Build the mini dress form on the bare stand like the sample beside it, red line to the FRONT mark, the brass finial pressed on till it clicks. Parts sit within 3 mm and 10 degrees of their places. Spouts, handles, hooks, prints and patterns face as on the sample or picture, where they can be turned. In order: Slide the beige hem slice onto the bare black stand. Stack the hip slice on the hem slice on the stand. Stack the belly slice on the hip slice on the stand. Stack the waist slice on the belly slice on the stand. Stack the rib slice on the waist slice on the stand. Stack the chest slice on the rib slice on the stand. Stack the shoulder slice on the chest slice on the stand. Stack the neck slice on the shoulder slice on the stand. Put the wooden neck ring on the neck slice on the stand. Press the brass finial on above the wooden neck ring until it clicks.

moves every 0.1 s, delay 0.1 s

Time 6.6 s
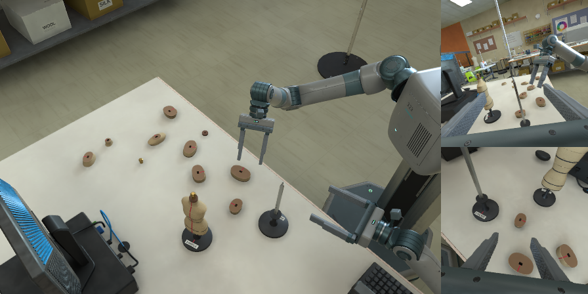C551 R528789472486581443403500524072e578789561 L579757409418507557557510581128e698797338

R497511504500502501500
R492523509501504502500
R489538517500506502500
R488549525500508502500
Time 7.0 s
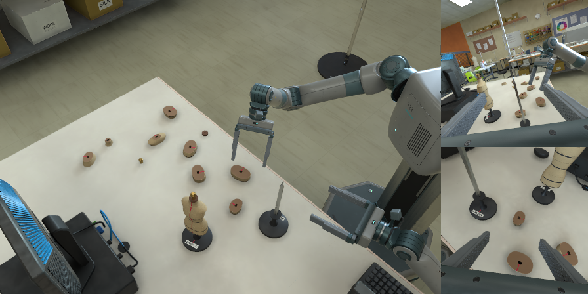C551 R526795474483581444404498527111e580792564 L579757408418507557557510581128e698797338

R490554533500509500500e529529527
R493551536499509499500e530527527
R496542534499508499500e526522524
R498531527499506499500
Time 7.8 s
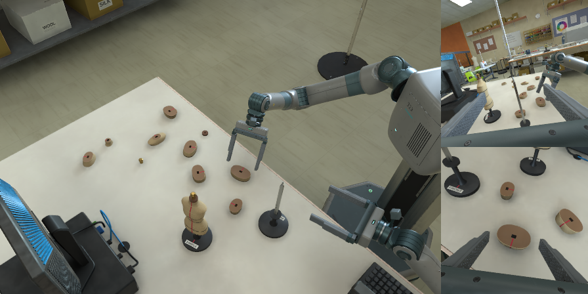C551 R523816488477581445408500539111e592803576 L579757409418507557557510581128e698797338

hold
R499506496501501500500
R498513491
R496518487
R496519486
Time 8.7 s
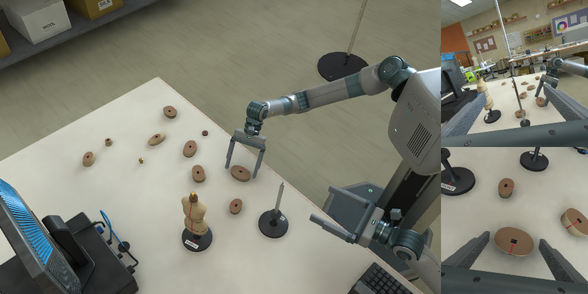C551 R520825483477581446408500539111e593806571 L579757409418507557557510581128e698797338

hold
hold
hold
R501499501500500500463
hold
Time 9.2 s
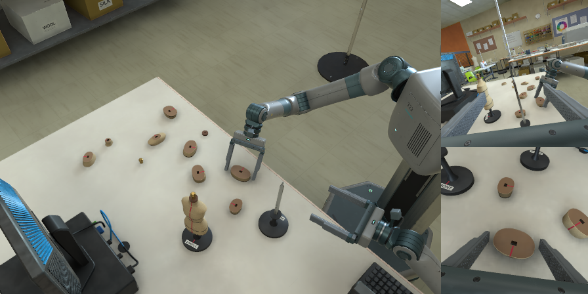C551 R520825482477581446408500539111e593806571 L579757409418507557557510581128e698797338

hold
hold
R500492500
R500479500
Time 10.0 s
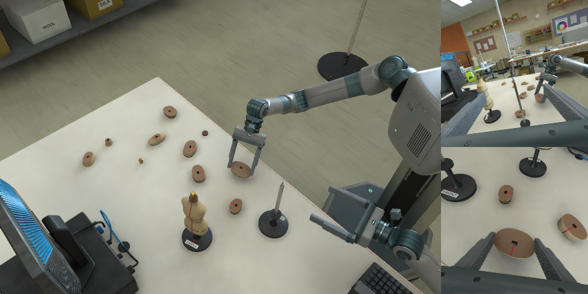C551 R522811481477581446408500540086e588800569 L579757409418507557557510581128e698797338

R519431477500501500500
R522432473e471466478
R524433471e470458482
R525433470500501500500e468447489
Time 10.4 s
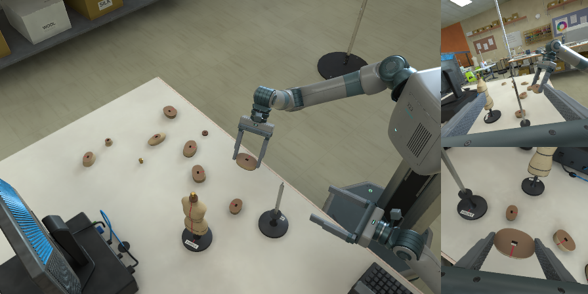C551 R528789472476581447409499541086e578790562 L579757408418507557557510581128e698797338

R527435469e468439492
R528436468e470435491
R529439466e474438483
R531441463499501499500e477437476
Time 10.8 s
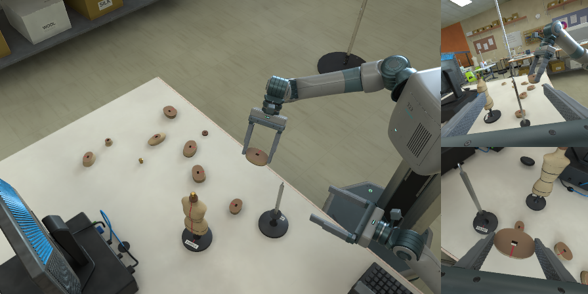C551 R535771463475581447409499541086e569770559 L579757409418507557557510581128e698797338

R533445461e481442472
R534449459500501500500e484442470
R532458462e488447472
R527468468e492460476
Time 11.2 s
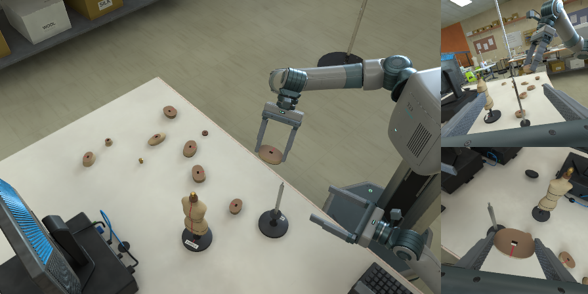C551 R545754450475581448409500542086e563751550 L579757408418507557557510581128e698797338

R519479478e496476481
hold
hold
R502498500499500500500
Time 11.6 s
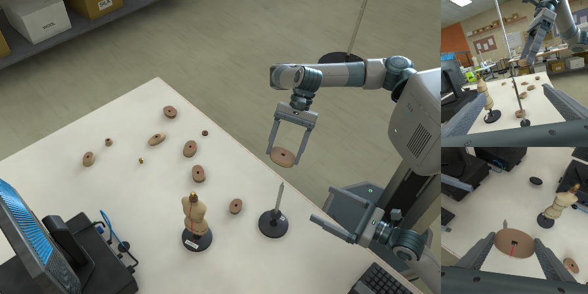C551 R551747443475581448409500542086e562744545 L579757408418507557557510581128e698797338

hold
hold
R500499488
R499500474
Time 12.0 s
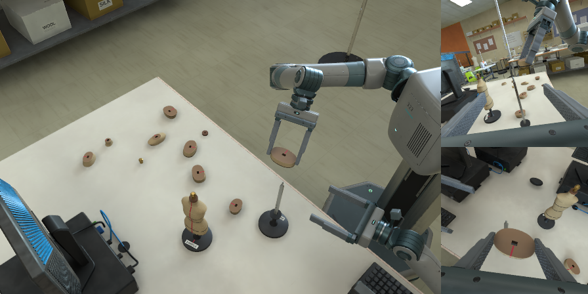C551 R551747442475581447409500542086e562745544 L579757408418507557557510581128e698797338

R498501459
R498502453
R498504460
R499506471
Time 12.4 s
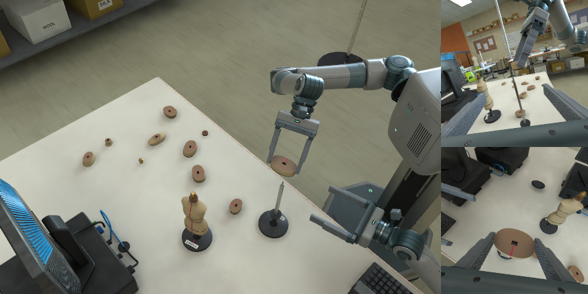C551 R551748430476582447409500542086e562743533 L579757408418507557557510581128e698797338

R500508484
R500510492
R501512497
R501514499
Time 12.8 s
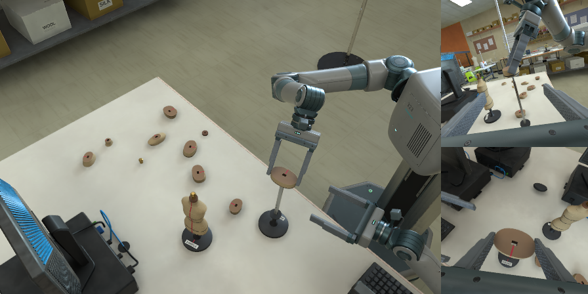C551 R550751424475581447409500543086e563745530 L579757408418507557557510581128e698797338

R501517501
R501519501
R500522502
R501527501
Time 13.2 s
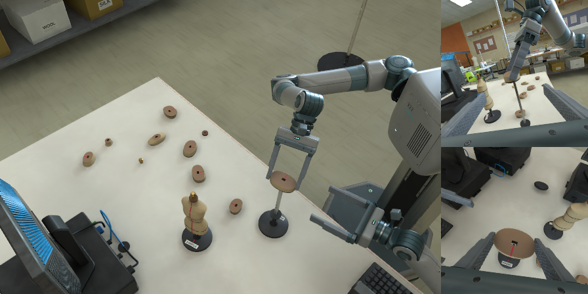C551 R550758424475581447409500542086e563749531 L579757408418507557557510581128e698797338

R501536501
R501547501
R501557501
R501563502
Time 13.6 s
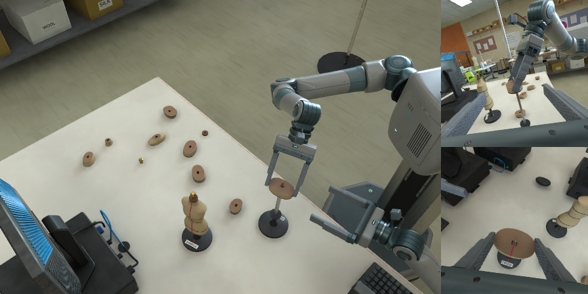C551 R550769424475581447409500542086e564758533 L579757408418507557557510581128e698797338

R501566502
R501566502
R501561501
R501553501
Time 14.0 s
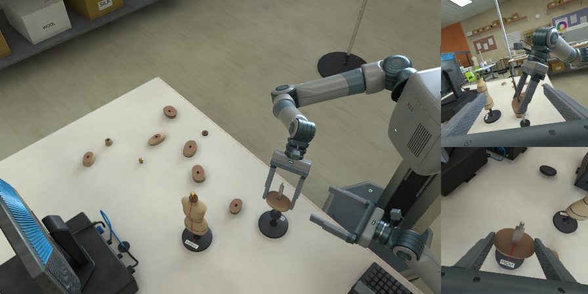C551 R550790424475581447409500542086e568772538 L579757408418507557557510581128e698797338

R501540501
R501527502
R501515502
hold
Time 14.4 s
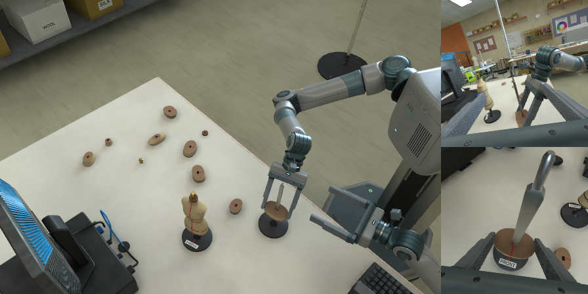C551 R550804424475581447409500542086e570778539 L579757408418507557557510581128e698797338

hold
hold
R501499501500500500522
hold
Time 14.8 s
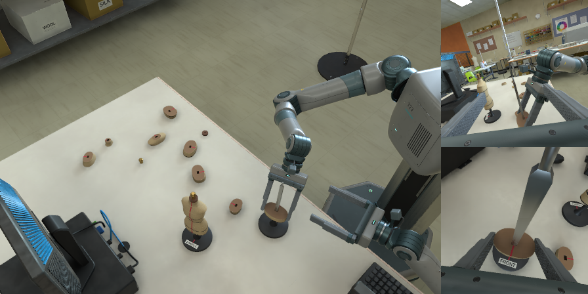C551 R550804424475581447409500542098e570778540 L579757408418507557557510581128e698797338

hold
hold
R501497502
R504489507
R506478515
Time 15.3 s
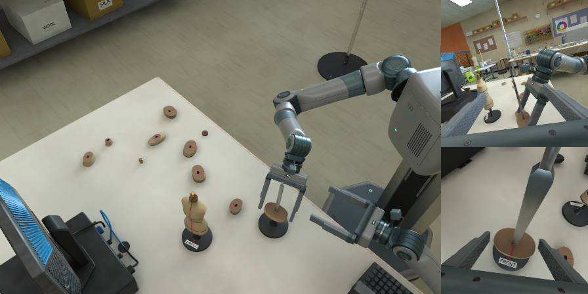C551 R551804424475581447409500542108e570778540 L579757408418507557557510581128e698797338

R506465527500501500503
R501457538500503500500
R487461547500507500500
R472470552500512500500
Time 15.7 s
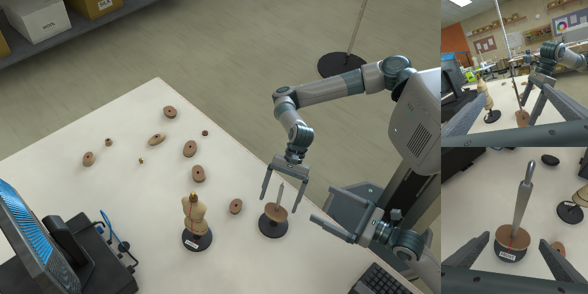C551 R551794432474581447410500544111e568772547 L579757408418507557557510581128e698797338

R459480555499517500500
R453486557499520500500
R450490558499522501500
R450493558500522501500
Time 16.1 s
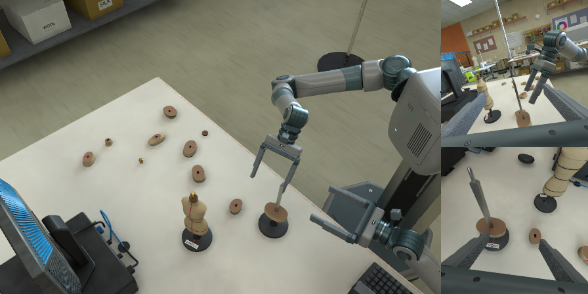C551 R539787450465581452420500560111e569769560 L579757408418507557557510581128e698797338

R450497558500523501500
R450501558500523501500
R450504559499523501500
R451507559499523501500
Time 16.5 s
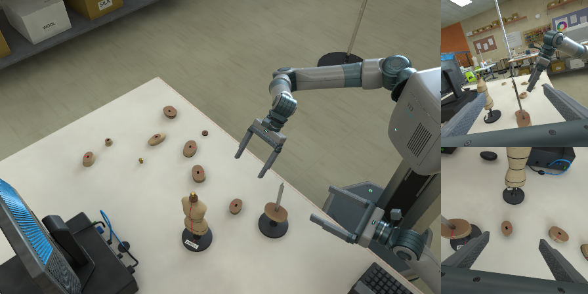C551 R520787470452580464440500580111e571768570 L579757408418507557557510581128e698797338

R451511558500522501500
R452514558500523501500
R452517557500523502500
R453520557500523502500
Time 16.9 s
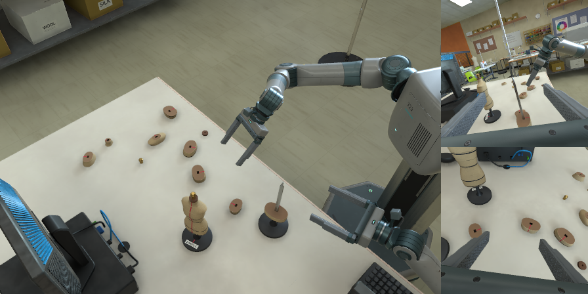C551 R506790486445580474458501591111e573769577 L579757409418507557557510581128e698797338

R454523557500523502500
R455525556500523502500
R456529553500523501500
R457533549500522501500
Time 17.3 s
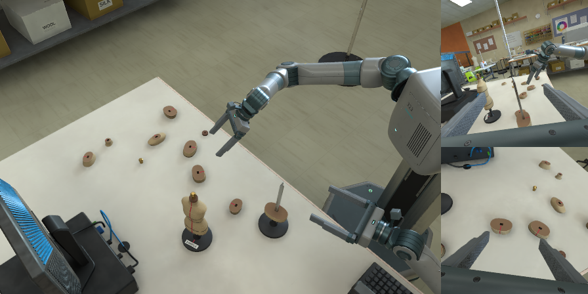C551 R489799506439579491486500599111e575771579 L579757409418507557557510581128e698797338

R457538540500520501500
R459540530501516502500
R467537519501511502500
R475530510501506501500
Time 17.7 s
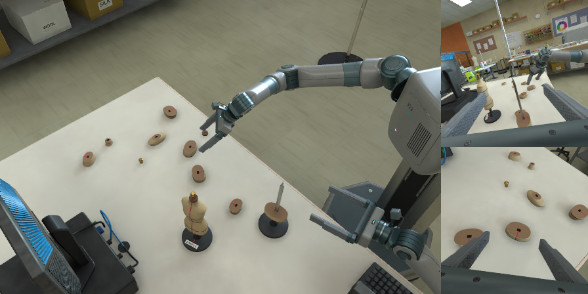C551 R476810516438579502504500600111e575775575 L579757409418507557557510581128e698797338

R486518504
hold
R498502500
hold
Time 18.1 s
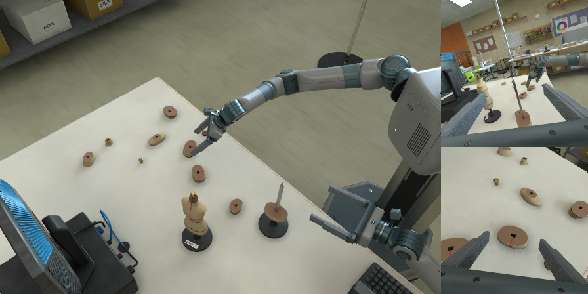C551 R471817518438578505507500600111e574776572 L579757409418507557557510581128e698797338

hold
hold
R496505500
R491512499
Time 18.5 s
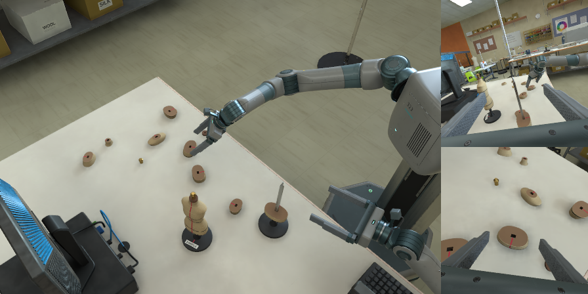C551 R471817518438578505507500600111e574776572 L579757409418507557557510581128e698797338

R487517500
R485518500
R487516501
R489513501
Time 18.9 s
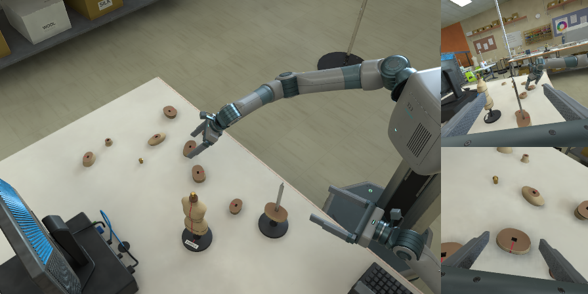C551 R466823517438578505507500600111e574777568 L579757409418507557557510581128e698797338

R493508502500501501500
R497504501
hold
hold
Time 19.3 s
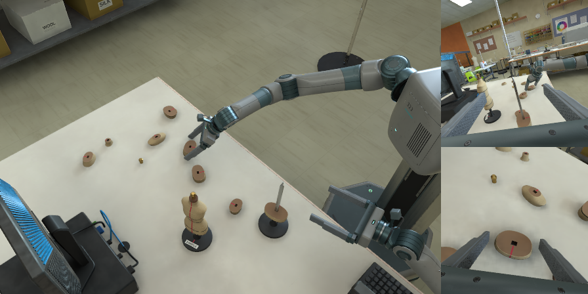C551 R464825518438578505508500600111e574778567 L579757409418507557557510581128e698797338

hold
R501499500500500500463
hold
hold
hold
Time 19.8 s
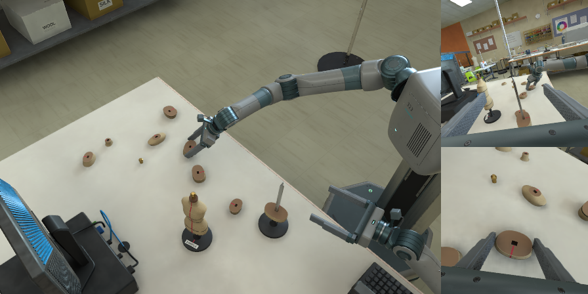C551 R464825518438578505508500600084e574778567 L579757409418507557557510581128e698797338

R501496500
R501485500
R502471499500499500500
R510456492500497500500
R519448482500495500500
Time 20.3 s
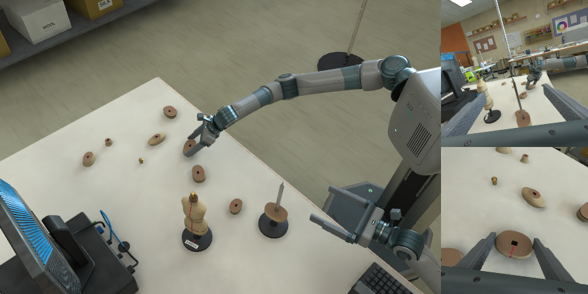C551 R464820517438578505508500600084e573775568 L579757409418507557557510581128e698797338

R531447470500489500500
R539451461500484500500
R545455455500479499500
R547457453499477499500
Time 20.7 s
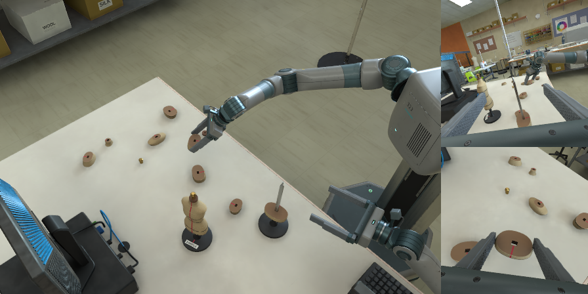C551 R474804508437578497495500600084e572771571 L579757409418507557557510581128e698797338

R548458452499476499500
R548458451499476500500
R549458451500475500500
R549458451500475500500
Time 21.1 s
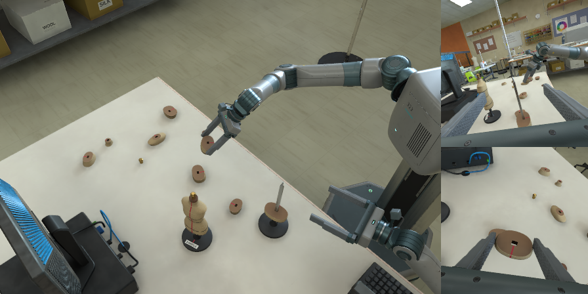C551 R491789491440578479467500594084e571767573 L579757409418507557557510581128e698797338

R550458451500475499500
R550458451500475499500
R550457451500475499500
R550458452500475500500
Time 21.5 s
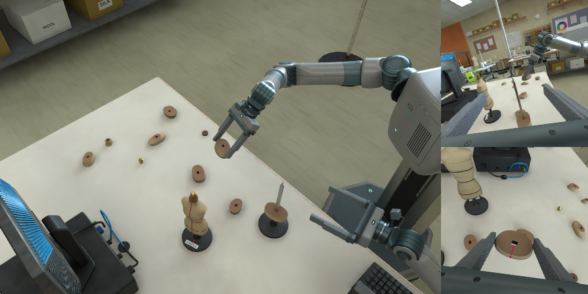C551 R505778477447578466445500584084e569762570 L579757409418507557557510581128e698797338

R550458453500476500500
R551458453499476500500
R551458453499476500500
R551458453499476500500
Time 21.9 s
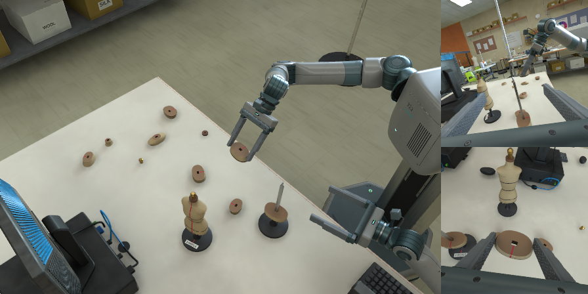C551 R520765462458578453425500566084e566756562 L579757409418507557557510581128e698797338

R549459455500478500500
R546461458500481500500
R539467466500487500500
R530474475500492500500
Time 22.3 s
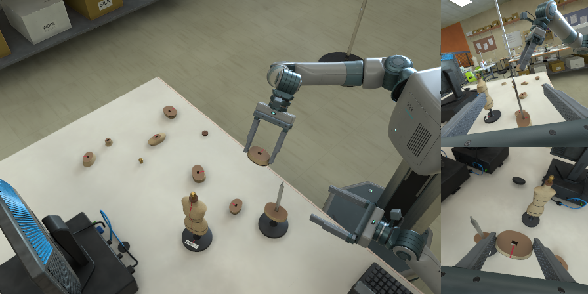C551 R536752447470578445412499547084e563748552 L579757408418507557557510581128e698797338

R518484485
hold
hold
hold
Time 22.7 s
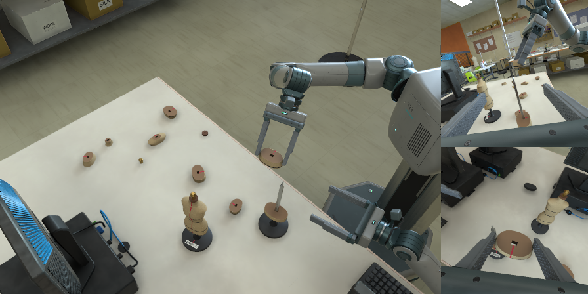C551 R542747442473578444410499543084e562745548 L579757408418507557557510581128e698797338

hold
R507499490
R512500477
R518501464
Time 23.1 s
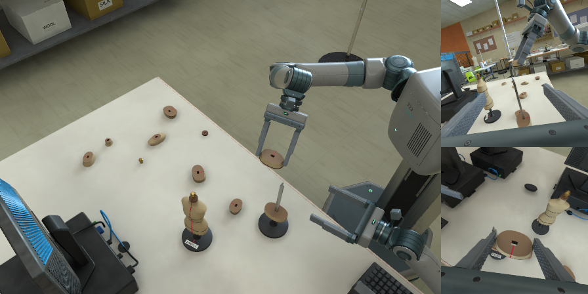C551 R543747439473578443410500543084e562745545 L579757409418507557557510581128e698797338

R521502457
R519503461
R516504470
R510507482
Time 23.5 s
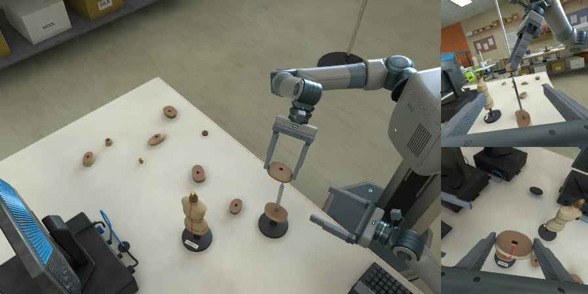C551 R549748426473578444410499543084e562744534 L579757408418507557557510581128e698797338

R506509490
R504512496
R502513499
R501515500
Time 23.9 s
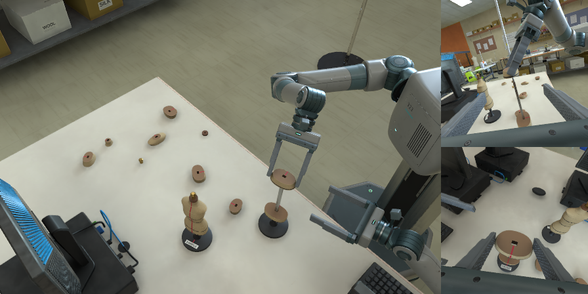C551 R550752424473578444410499543084e562746532 L579757408418507557557510581128e698797338

R500517501
R501520501
R501522502
R501528502
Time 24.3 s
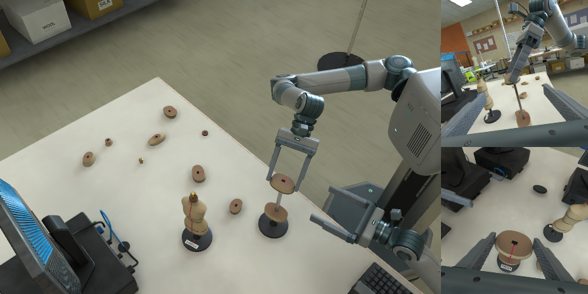C551 R550758423473578444410499543084e563750533 L579757408418507557557510581128e698797338

R501536501
R501548501
R501556501
R501562501
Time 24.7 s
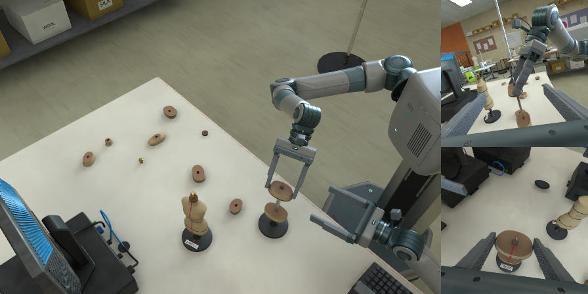C551 R550772423473578444410499543084e564760536 L579757408418507557557510581128e698797338

R501563501
R501558501
R501550501
R501537501
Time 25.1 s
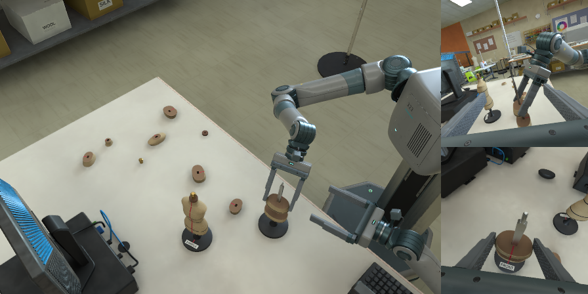C551 R550793423473578444410499543084e568772540 L579757408418507557557510581128e698797338

R501526501
hold
R501506501
hold
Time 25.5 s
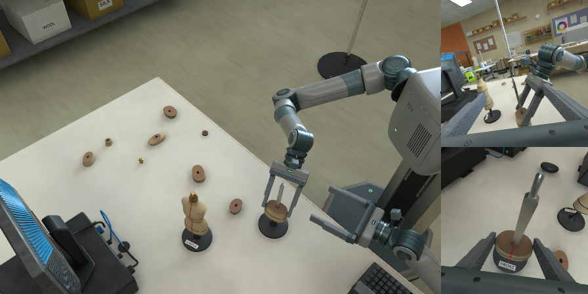C551 R550798423473578444410499543084e569776541 L579757408418507557557510581128e698797338

hold
hold
hold
R501499501500500500524
hold
